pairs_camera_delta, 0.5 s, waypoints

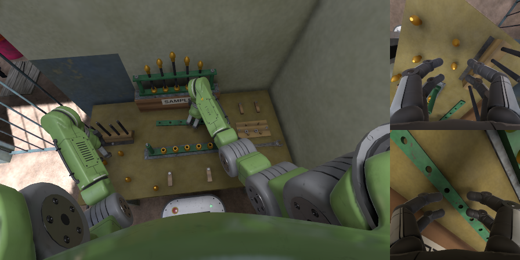R 16 -50 920, -1 44 90, -54 75 -37, 40, tips 18 -28 130, 18 28 131, -18 29 131, -18 -28 131. L -390 85 752, 0 43 90, -57 -74 35, 46, tips 18 31 147, 18 -31 147, -18 -30 147, -18 30 147. Base. Camera 844, 0 -43 -90

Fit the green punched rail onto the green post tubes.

R: position x=-36 y=-6 z=+5 rotation rx=+0.3 ry=-15.2 rz=-31.7 grip=+1 thumb thumb_x=+0 thumb_y=+0 thumb_z=+0 index index_x=+0 index_y=+0 index_z=+0 middle middle_x=+0 middle_y=+0 middle_z=+0 ring ring_x=+0 ring_y=-1 ring_z=+0 | L: position x=+0 y=+0 z=+0 grip=-1 thumb thumb_x=+0 thumb_y=+1 thumb_z=+0 index index_x=+0 index_y=+0 index_z=+0 middle middle_x=+0 middle_y=+0 middle_z=+0 ring ring_x=+0 ring_y=+0 ring_z=+0 | base forward=+0 left=+0 turn_left=+0.0
